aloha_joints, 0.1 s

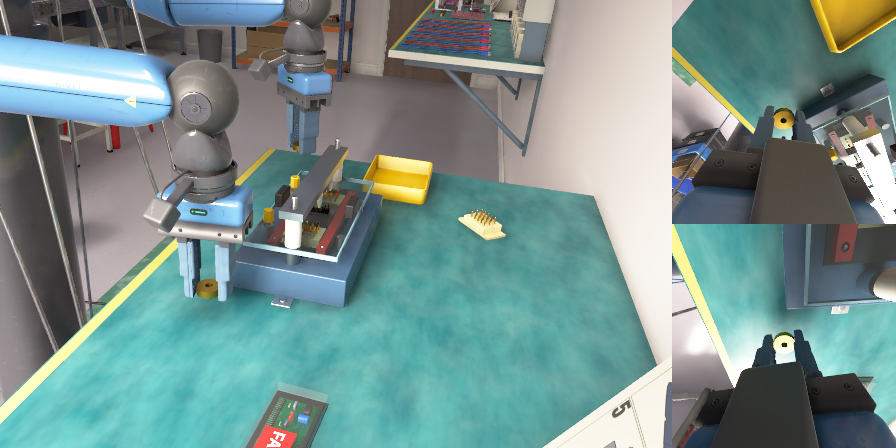R joints -16 -21 108 0 -86 -83, 288 -155 33, 0 0 -100, 99 16 0, 29. L joints -1 -25 120 0 -95 49, 280 213 89, 0 0 -100, 74 -67 0, 29. Torso joints 822. Base. Camera 565 -693 425, -21 87 -45, 96 26 6
[-0.017, -0.439, 2.098, -0.001, -1.656, 0.849, 0.31, -0.284, -0.372, 1.876, -0.001, -1.505, -1.443, 0.31, 0.822, 0.000, 0.000, 0.000]

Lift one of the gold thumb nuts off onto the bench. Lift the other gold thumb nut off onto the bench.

[-0.006, -0.438, 1.993, 0.001, -1.551, 0.402, 0.00, -0.284, -0.362, 1.817, -0.001, -1.456, -1.329, 0.44, 0.822, 0.000, 0.000, 0.000]
